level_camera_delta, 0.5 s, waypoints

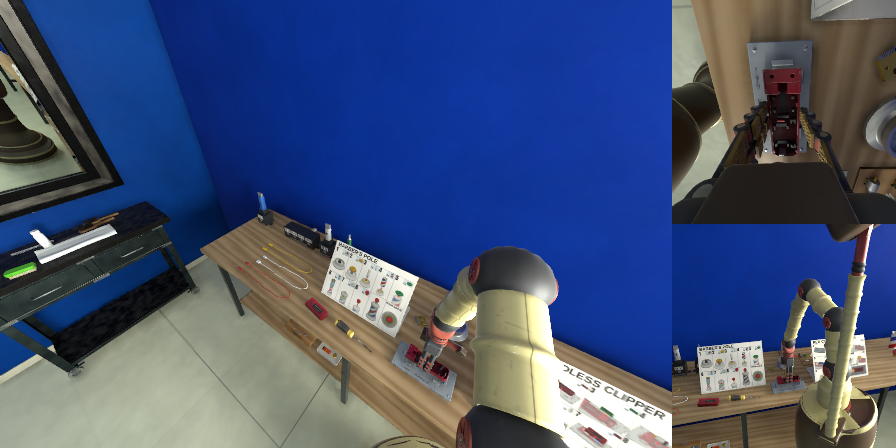R 348 942 405, 0 100 -1, 57 0 82, 49. Base. Camera 1014, 0 59 81, 100 0 0

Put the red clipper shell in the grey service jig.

R497516501500502501491 B500500500
